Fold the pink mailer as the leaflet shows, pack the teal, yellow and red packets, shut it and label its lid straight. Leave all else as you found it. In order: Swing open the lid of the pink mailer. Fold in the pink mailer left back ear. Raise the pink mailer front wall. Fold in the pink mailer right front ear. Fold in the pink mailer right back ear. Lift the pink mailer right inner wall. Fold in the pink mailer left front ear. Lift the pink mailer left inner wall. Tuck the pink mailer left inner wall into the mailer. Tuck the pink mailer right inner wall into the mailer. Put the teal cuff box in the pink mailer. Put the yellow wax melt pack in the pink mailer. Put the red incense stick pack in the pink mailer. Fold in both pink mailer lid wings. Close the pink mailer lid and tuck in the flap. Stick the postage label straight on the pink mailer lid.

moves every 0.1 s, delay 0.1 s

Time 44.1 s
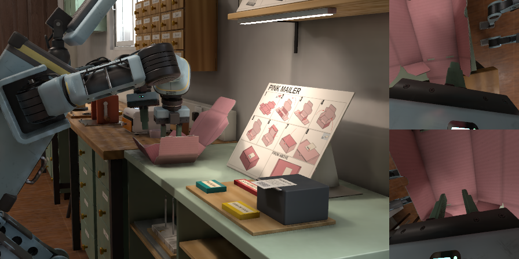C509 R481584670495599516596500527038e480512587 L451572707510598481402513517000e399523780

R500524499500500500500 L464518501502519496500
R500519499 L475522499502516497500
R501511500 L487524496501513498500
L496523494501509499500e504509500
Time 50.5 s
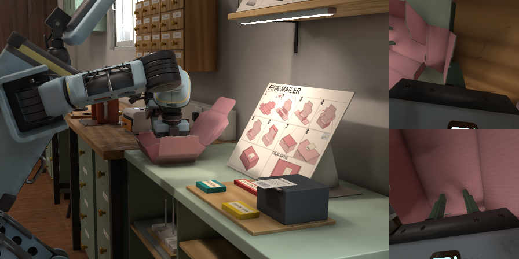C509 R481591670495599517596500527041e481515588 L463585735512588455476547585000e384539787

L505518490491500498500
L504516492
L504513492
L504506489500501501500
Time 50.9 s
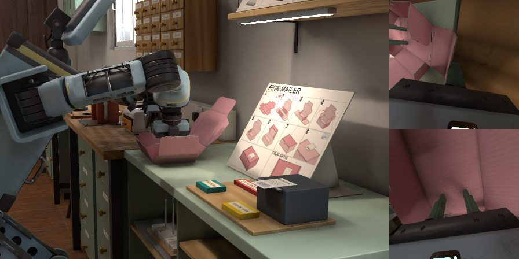C509 R481591670495599516596500527041e481515588 L464587734517581444478558578000e382542787

L505499486499501501500
L506492484
L507484481500501501500
L508479477502501501500
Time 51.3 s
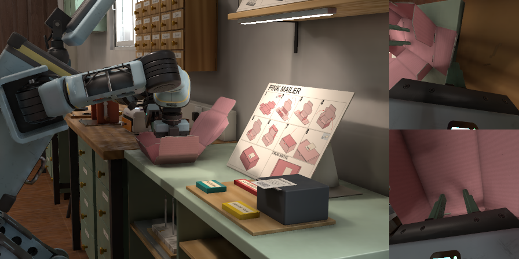C509 R481591670495599516596500527041e481515588 L464584731516581444478558578000e385540787

L508480478504500502500
L508481477508500503500
L508484475512500503500
L509490472515500504500e536478483
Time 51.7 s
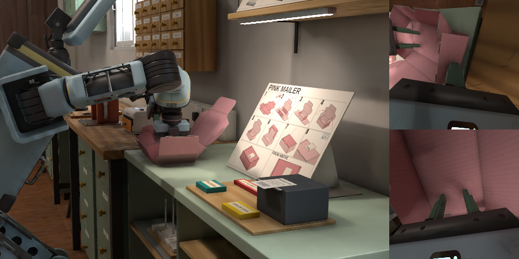C509 R481591670495598517596500527041e481515588 L467576721514586451477551583000e394535783

L509495471516500505500
L509499472516500505500
L507502477514500504500
L504503486509500503500
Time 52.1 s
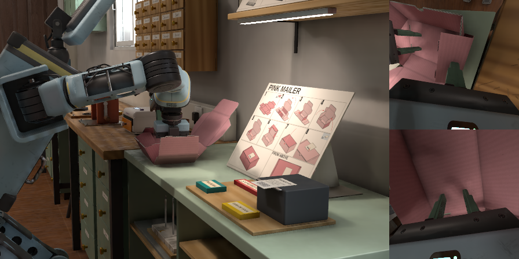C509 R481591670495598517596500527041e481515588 L471573710509595471474530592000e410527774

L501504497
L498504509497500500500
L495505520492500499500
L492506532486500497500
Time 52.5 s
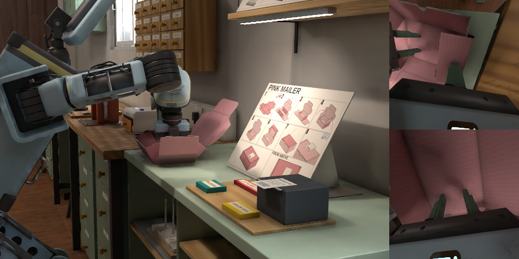C509 R481591670495598517596500527041e481515588 L471573710509596472474529592000e407529776

L491509538482500496500
L491514540481500495500
L491517537482500495500
L494518530487500497500e467514511
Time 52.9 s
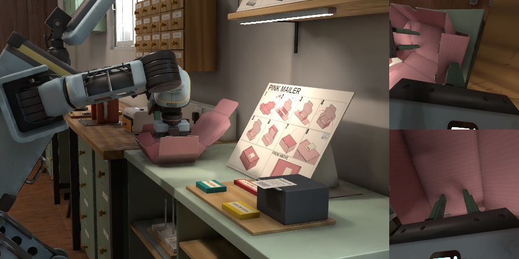C509 R481591670495598517596500527041e481515588 L466576725514585449477553582000e387539786

L496517521493500498500e480505506
L499511511e489504503
Le496501501
L501501501500500501500
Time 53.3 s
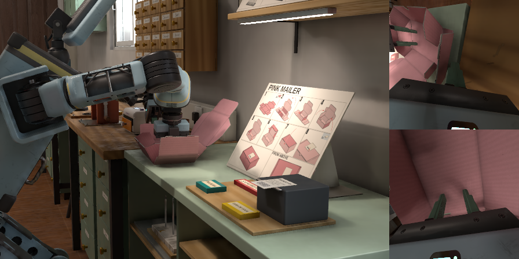C509 R481591670495598517596500527041e481515588 L464582732517579441479562576000e382540787

hold
hold
R500506500500500500506
R500494500500500500520
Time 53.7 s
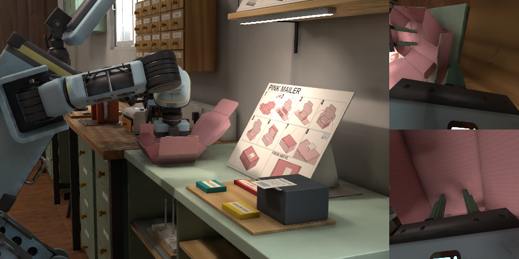C509 R481591670495598517596500527041e481515588 L464582732517579441479562576000e382540787

R500478500
R501462499500500499519 L500500500
R501460495499500499500e493478494
R504464489497500499523
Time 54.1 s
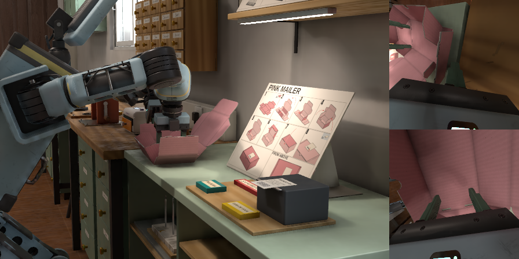C509 R481580670495599516596500527079e479509586 L465582732516579441479561576000e382540787

R506470480493500498500
R508475473491500498517
R507483472491500498500
R507489476492500498500
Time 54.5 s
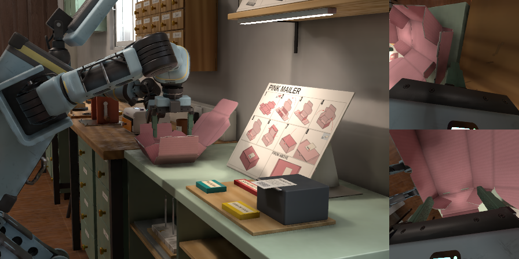C509 R484568660498600506596500527110e476502581 L465582732516579441479561576000e382540787

R504496486494500499500
R502498495
hold
hold
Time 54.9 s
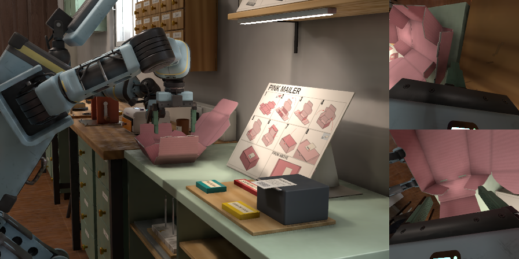C509 R485566655500600500596500527110e476501580 L465582732516579441479561576000e382540787

R499501500
hold
R502505498
R506512496
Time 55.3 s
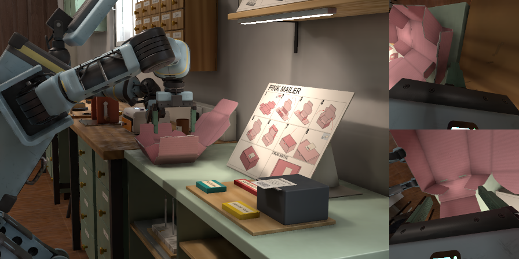C509 R485567655500600500596500527110e476501580 L465582732516579441479561576000e382540787

R507516495500499500500e502505497
R505516496
R502515498 L501496497501500500500
R500515499 L502488491502500501500
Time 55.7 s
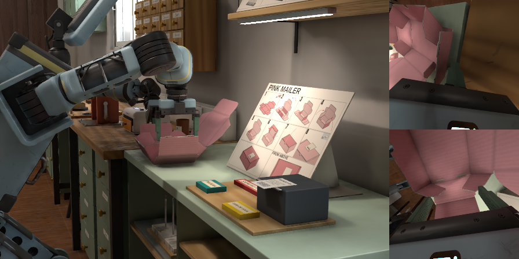C509 R487573654500600500596500527110e477504579 L465581732516579441479561576000e383540787

R500511499 L505481482507500502510
L508478474514500502508
R499508501500499501486 L509482473519500501518
R498508503 L507488477522499501500
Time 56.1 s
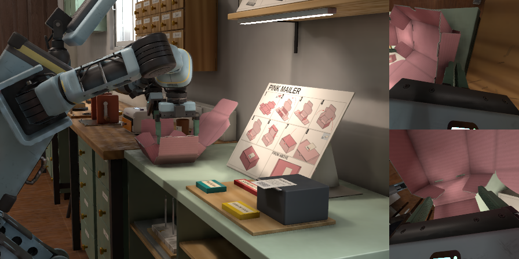C509 R488574653501600500596499527108e477504579 L467573722515589457477546586006e393534784

R496508505500499501476 L505493483523498501524
R496508506 L504496488524498501500e532475481
R496508506500499502489 L503499494518499501500e523480484
R496508506 L502500497509500501500
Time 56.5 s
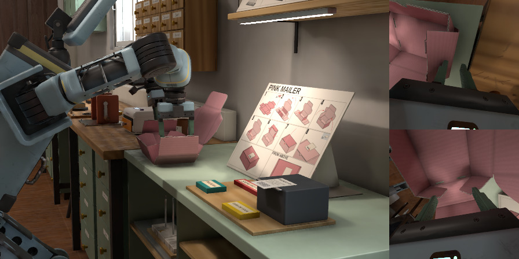C509 R486575655502600500596499527072e477504580 L469571717514598488475516595030e406524776

R497508507500500502489 L501501500
R497509507
R497509506500499501489
R497510505
